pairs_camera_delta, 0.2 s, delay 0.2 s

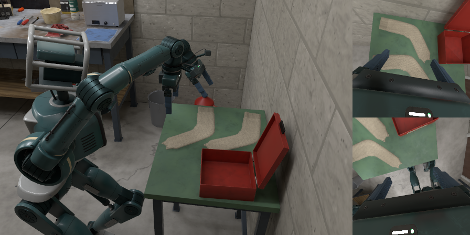R -14 -58 1158, 0 82 57, -20 56 -80, 110. L 137 -129 1402, 56 77 30, -29 52 -80, 110. Base. Camera 1743, 0 -82 -57

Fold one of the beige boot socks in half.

R: position x=+0 y=+0 z=+0 | L: position x=+0 y=+0 z=+0 rotation rx=-0.1 ry=-0.1 rz=+0.1 | base forward=+17 left=+64 turn_left=+0.0
